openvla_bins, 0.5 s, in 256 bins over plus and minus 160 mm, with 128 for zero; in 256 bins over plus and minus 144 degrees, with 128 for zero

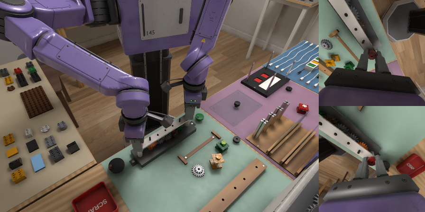R -65 119 612, 0 71 70, -5 70 -71, 23. L 107 26 705, 0 71 71, 6 -70 71, 24. Base. Camera 1404, 0 -71 -71

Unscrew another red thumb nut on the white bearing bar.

127 128 127 128 125 125 0 127 128 128 128 124 124 1 128 128 128
